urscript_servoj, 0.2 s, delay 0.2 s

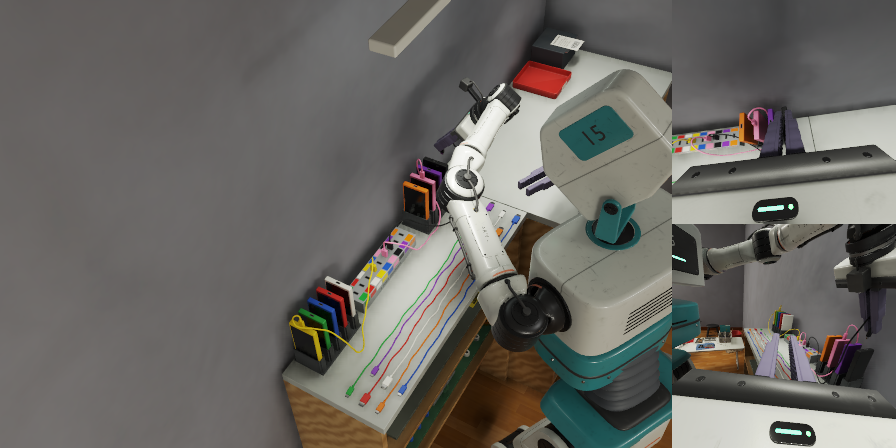R joints 67 67 -87 100 -1 56 -109, 427 -115 185, 1 100 0, 100 -1 0, 19. L joints 106 -11 -98 50 -111 89 86, 653 -20 223, 58 27 -77, 43 -90 0, 6. Torso joints 352. Base. Camera -572 874 1544, 63 -29 -72, -51 -85 -11
servoj([1.1727, 1.1758, -1.5185, 1.7524, -0.0258, 0.9845, -1.9084]) # right
rq_move(217) # right
servoj([1.8480, -0.1955, -1.7092, 0.8757, -1.9325, 1.5473, 1.4956]) # left
rq_move(243) # left
set_torso([0.352])
set_base([0.000, 0.000, 0.0000])

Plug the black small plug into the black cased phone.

servoj([1.7900, -0.1861, -1.7435, 0.8548, -1.9654, 1.4842, 1.4961]) # left
rq_move(255) # left
set_base([0.000, 0.000, 0.0004])
